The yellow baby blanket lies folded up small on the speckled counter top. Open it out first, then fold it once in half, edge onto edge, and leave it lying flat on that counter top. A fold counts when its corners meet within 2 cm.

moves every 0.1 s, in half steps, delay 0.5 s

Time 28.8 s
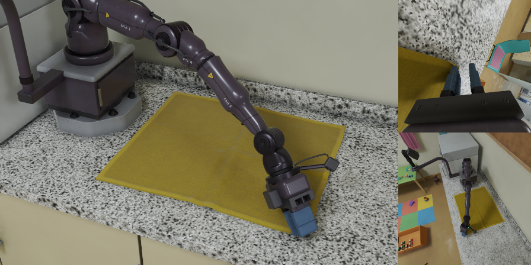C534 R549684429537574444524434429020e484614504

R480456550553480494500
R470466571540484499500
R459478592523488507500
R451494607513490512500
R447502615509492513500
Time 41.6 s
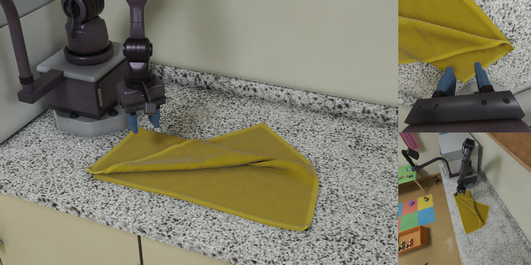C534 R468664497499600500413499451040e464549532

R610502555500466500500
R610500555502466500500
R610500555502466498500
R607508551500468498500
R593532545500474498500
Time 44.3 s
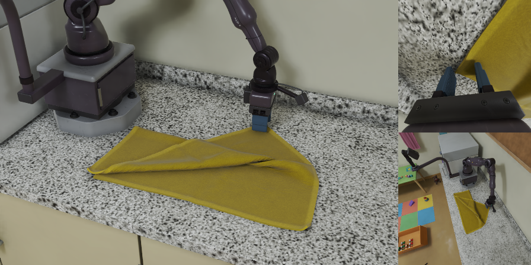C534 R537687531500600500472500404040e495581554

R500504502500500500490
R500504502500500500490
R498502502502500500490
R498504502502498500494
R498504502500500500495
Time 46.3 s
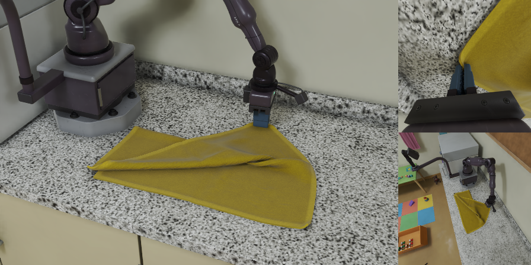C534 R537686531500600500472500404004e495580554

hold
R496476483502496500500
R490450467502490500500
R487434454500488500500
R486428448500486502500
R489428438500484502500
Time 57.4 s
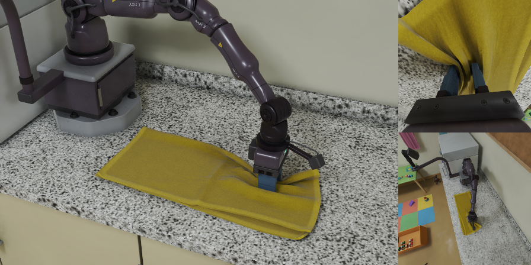C534 R535686467500600500462500408030e490600514

R523450491495482489500
R513472495497490494500
R504492498498496498500
hold
hold
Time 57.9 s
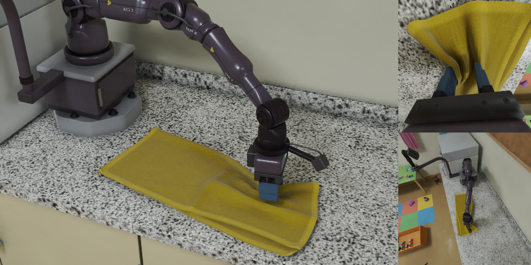C534 R535678455506600498473500404040e486600508

R477502522500486502500
R453502543500470504500
R437500561500456504500
R423500572499448506500
R416500579499446508500
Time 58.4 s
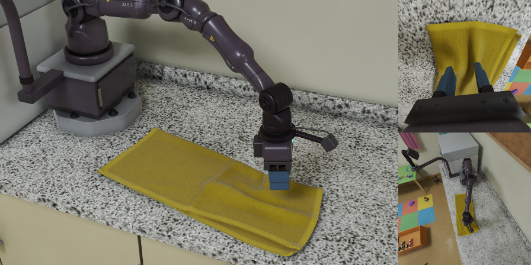C534 R539671454512599496482498402040e486597509

R414502581499444508500
R414502581499442508500
R414502581499442508500
R412502579499444508500
R415504577499446508500
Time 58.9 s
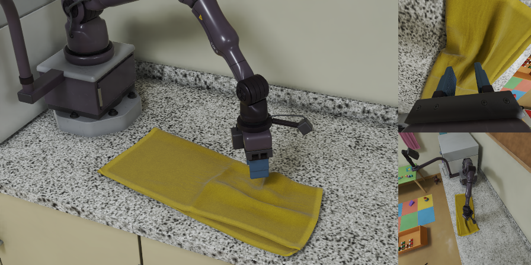C534 R525671466510600498512497401040e483579514

R422518570499452506500
R433532561500462504500
R451540545500476502500
R468538531502488502500
R484524514
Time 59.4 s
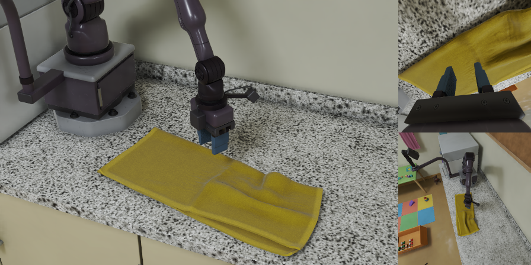C534 R502672488503600500561498421040e473561520

R496508504
hold
hold
R500512500
R500524500
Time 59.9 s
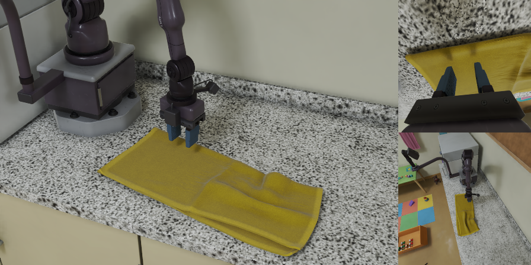C534 R486680503500600500582500443040e470559519

R500524500
R500522500
R500520500
R498516502
R487510509500498500500
R474504517500496500500
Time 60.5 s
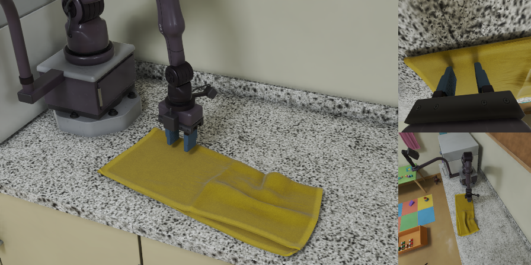C534 R486683504500600500582500443040e472562517

R463504524500494500500
R457504527500492500500
R457504527500492502500
R463502524502494502500
R476492515
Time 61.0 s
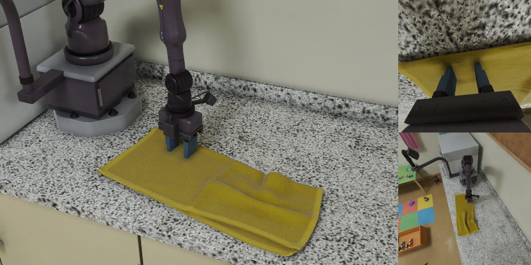C534 R485688504500600500583500444040e473566515

R489480507
R498468502
R500464500
R500478500
hold
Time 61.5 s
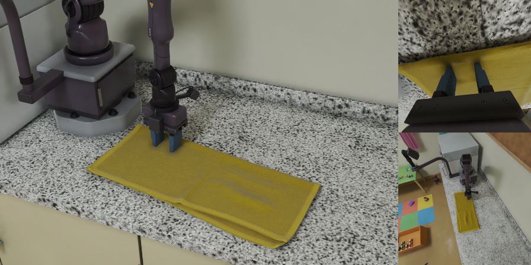C534 R475687511500600500586500449040e470563514

hold
R500500500
R502496496500502500500
R517482476500512500500
R534470452500526500500e492484515
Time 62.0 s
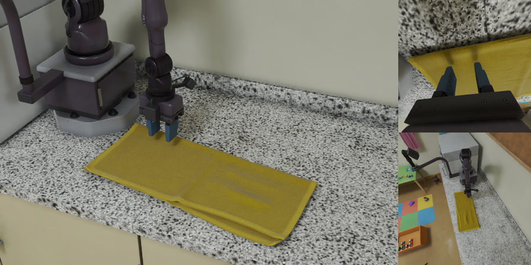C534 R474681511500600500586500449040e467558517

R546470431500542500500
R556480420500554500500
R560490414500560500500
R560496412498560500500
R561498410498562500500
R561498410500562500500
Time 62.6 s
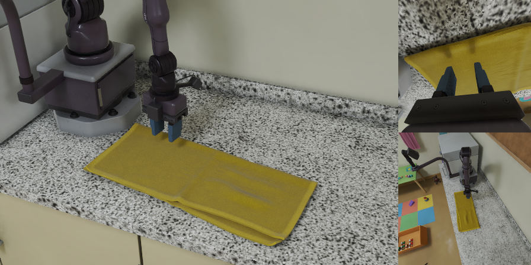C534 R478677506500600500581500441040e465556519

R560498412500562500500
R560498412498562500500
R561498410498562500500
R561500410498562498500
R558506414498558498500
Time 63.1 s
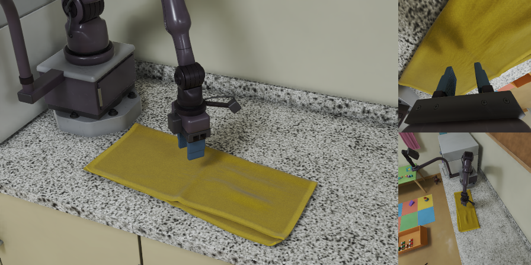C534 R494674482500600500537500407040e473563518

R556512420498552498500
R544524435498536496500
R532534451497522494500
R517526472497510494500
hold
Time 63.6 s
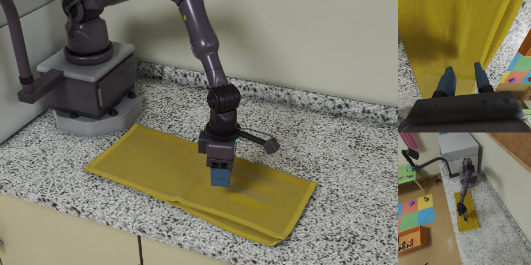C534 R512674455500600500474500403040e482585509

hold
hold
R500514498500504500500
R500526498500506500500
R498528498500504500500
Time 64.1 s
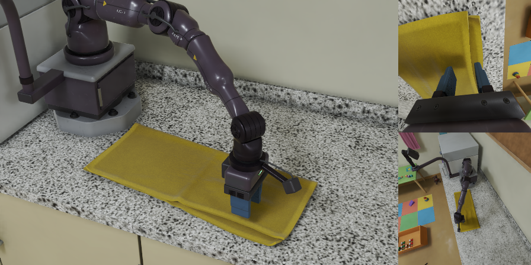C534 R521679443503600499451501413040e481602501

R500524500
R500520500498502500500
R500516500
R500508500
hold
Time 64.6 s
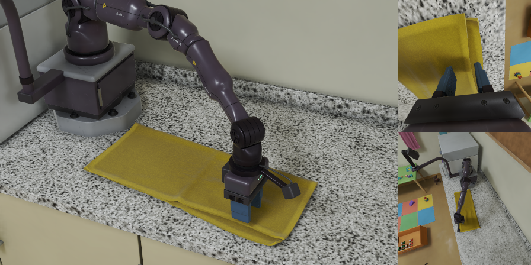C534 R521682442503600499449500414040e481605501

hold
R500500500500500500474
hold
hold
hold
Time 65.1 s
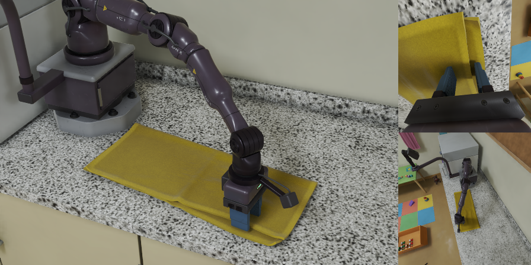C534 R521687442503600498448500415040e481608501

hold
R500498500
R500494500500500500493
R500494500500500500493
R500496500
R500496500
R500494500
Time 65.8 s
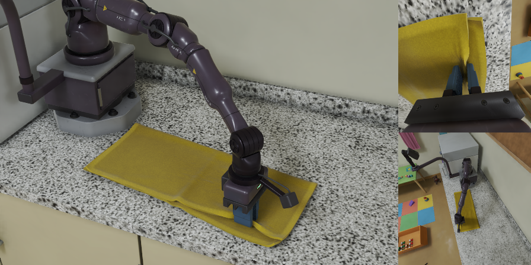C534 R521687442503600498448500415014e481608501

hold
R500496500
R500492500
R500486500
R500490500
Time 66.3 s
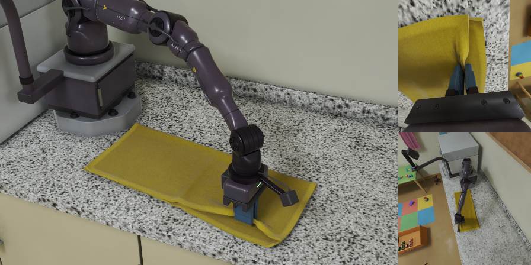C534 R521686442503600498448500415008e481607501

hold
hold
R491500493
R481502486
R483510486
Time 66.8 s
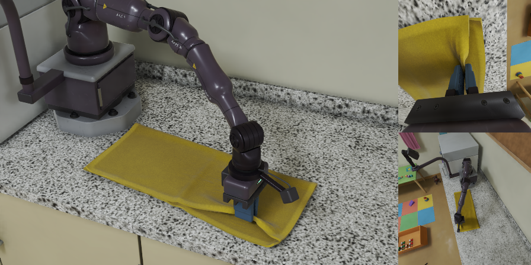C534 R521683442503600498448500415008e481605501

R489518493502500500532
R494514497
hold
hold
R500498500
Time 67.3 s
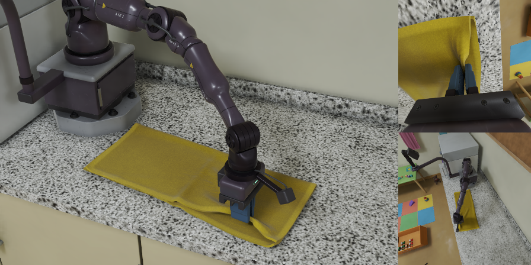C534 R518684440503600498448500415008e480605500

R500482500
R502466500
R501456506500500502500
R501452512e512462519
R502456516502500504500
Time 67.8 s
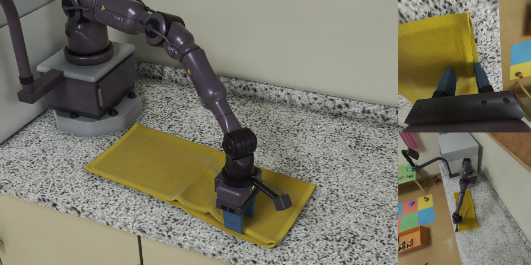C534 R517686440503600499448501415040e479607499

R502466518504500504500
R501480512
hold
hold
hold
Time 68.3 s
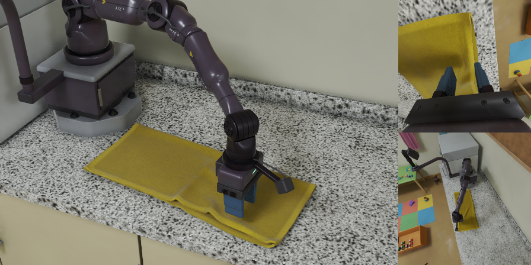C534 R518675441502600499448500415040e481599502

R470500515500508500500
R438500531500518500500
R414500545500526500500
R400500551500530502500
R391500554502532502500
R391500556502532500500
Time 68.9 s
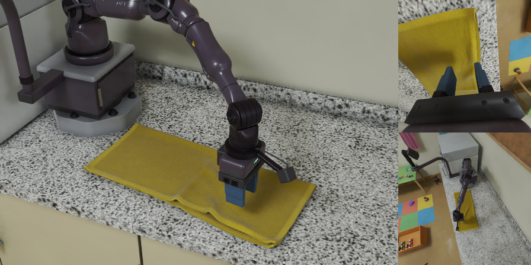C534 R518672444500600500448500415040e482596504

R389500558500532500500e470444517
R389500558500532502500
R389500556502532502500
R389500554502532500500
R389500556500534500500
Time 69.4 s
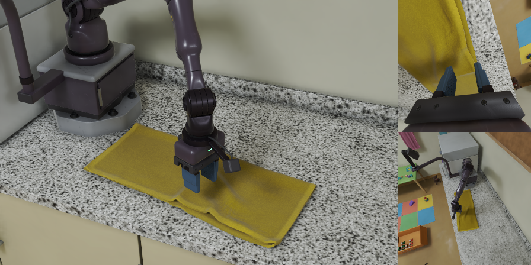C534 R494672455500600500429500429040e478575511

R389502556500534500500
R395510552502530500500
R404518547502526502500e441490469
R425526538502518502500e444502461
R451532525500510500500e446510460
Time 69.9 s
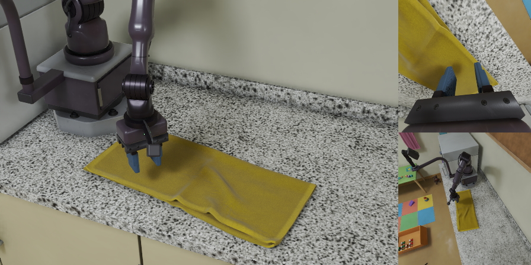C534 R464672471500600500411500454040e467561513

R476522513500504500500e467510474
hold
R500500500
hold
hold
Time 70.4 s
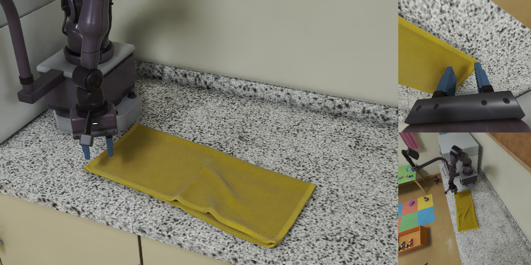C534 R438675484500600500402500478040e450556506

hold
R498516500
R496532500
R496534500
R496528500
R498522500
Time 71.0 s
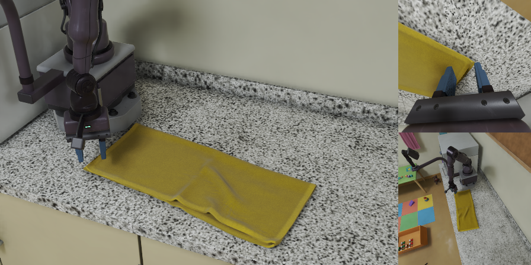C534 R435678486500600500402500480040e446557503

R500518500
hold
hold
R500500500
R500500500500500500474
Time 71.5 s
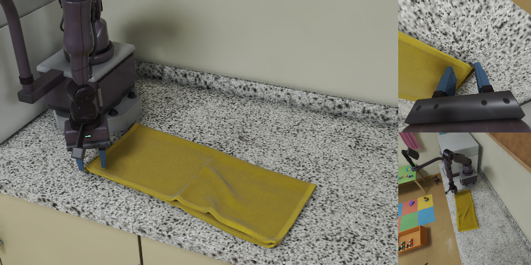C534 R434686486500600500402500480040e436563495

hold
hold
hold
hold
R500496500
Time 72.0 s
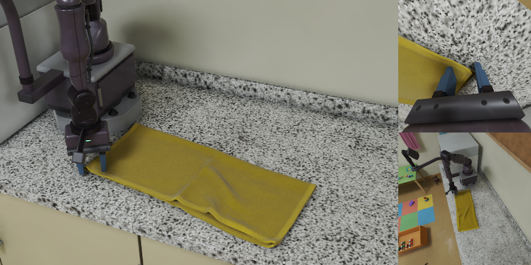C534 R434687486500600500402500480040e435564494

R500494500500500500493
R500494500500500500493
R500496500500500500494
R500496500
R500496500500500500495
R500494500
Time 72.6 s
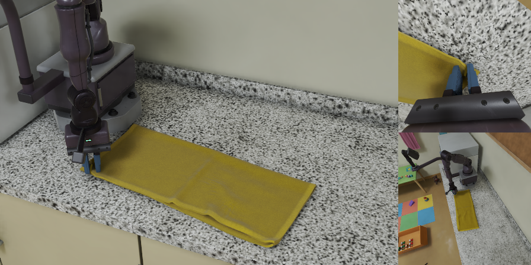C534 R434687486500600500402500480014e435563494

R500490500
R500484500
R500484500
hold
R500498500
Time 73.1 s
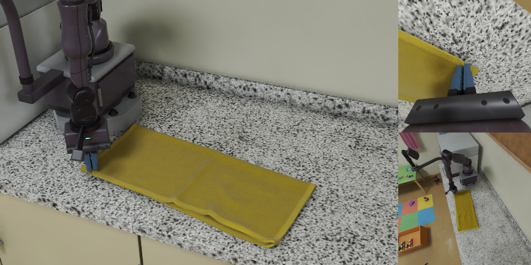C534 R434685486500600500402500480002e437562496

hold
hold
R495490506
R491482511
R488492513
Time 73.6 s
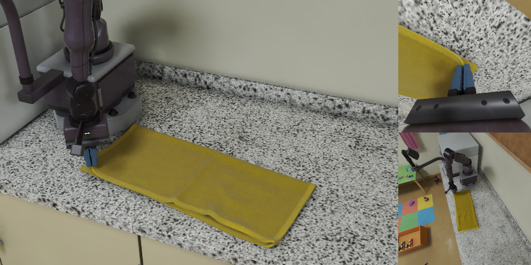C534 R434682486500600500402500480002e441560498

R489506509
R493506507
R498502504
hold
hold
hold
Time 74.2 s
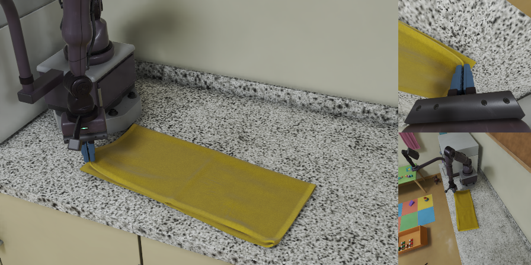C534 R432680488500600500402500480002e437558499

R496510502500502500500
R493522509502504500500
R492526521508506501500e524526481
R493518511504504500517e601530497
R497508490494502499500e600522507
R498500486492500499500
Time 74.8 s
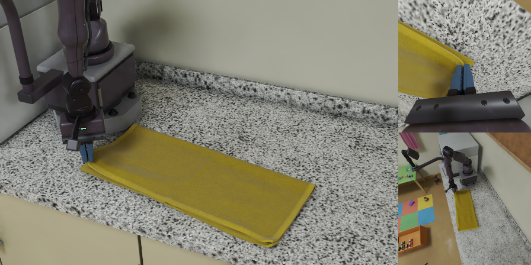C534 R432681489500600500402500480002e435559498

R489500493
R477504493
R469506490
R467504488
R469500488
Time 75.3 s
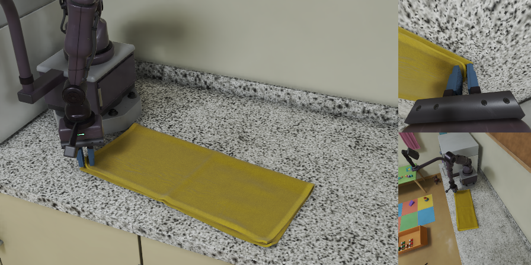C534 R430686490500600501401500483020e447564496

R473498491500500502507
R485486494
R494466497500500500523
R515444496
R537428494
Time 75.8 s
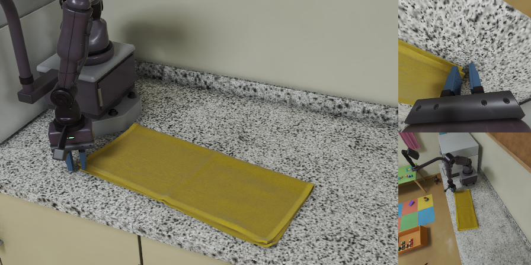C534 R424687488501600500401501483019e444566494

R555422490
R570424488
R566436489
R551450492
R531470495
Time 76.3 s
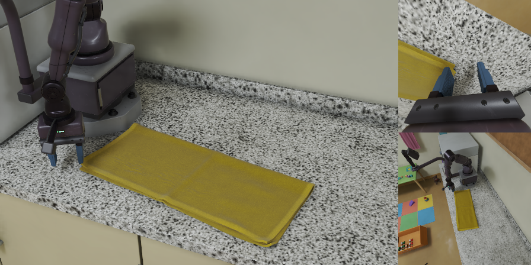C534 R421679486500600500401500483050e444560499

R512490499
hold
hold
hold
hold
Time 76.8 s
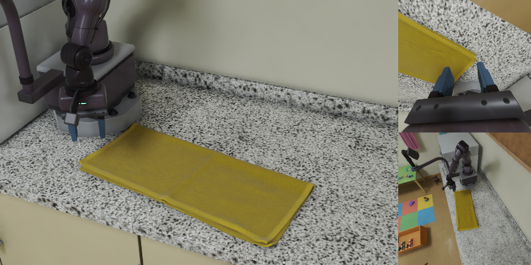C534 R437661483500600500401500483050e458550520

hold
hold
hold
hold
hold
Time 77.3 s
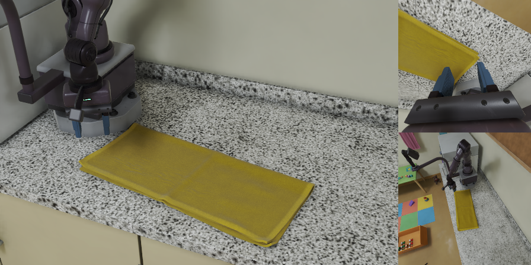C534 R438660483500600500401500483050e458550522

hold
hold
hold
hold
hold
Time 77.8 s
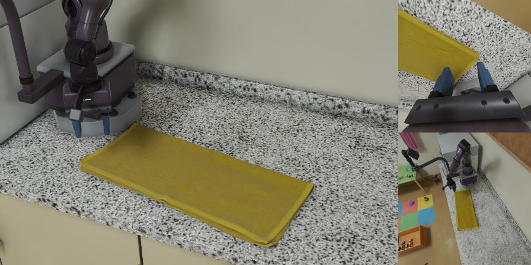C534 R438660483500600500401500483050e458550522

done
